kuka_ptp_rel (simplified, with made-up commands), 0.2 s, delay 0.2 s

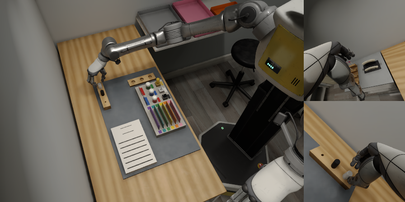R joints 24 51 -7 56 62 -49 -19, 654 -677 95, 3 0 -100, 100 -2 3, 31, tips 15 27 134, 25 74 136, 7 74 135, -11 44 71. L joints 72 59 -36 117 66 -103 62, 648 222 557, 0 0 -100, -100 0 0, 104, tips 9 10 133, 25 -112 135, 7 -113 135, -11 -113 131. Torso joints 868. Base. Camera 920 198 1156, -34 -46 -82, -81 59 0

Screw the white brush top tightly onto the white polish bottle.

R: PTP_REL {A1 0.22, A2 -0.65, A3 -0.13, A4 -1.40, A5 0.23, A6 1.06, A7 -1.19}
R: GRIP(18.1)
R: SET_thumb({thumb_x 0.4, thumb_y 2.1, thumb_z 0.0})
R: SET_index({index_x 0.0, index_y -3.2, index_z 0.0})
R: SET_middle({middle_x 0.0, middle_y -2.5, middle_z 0.0})
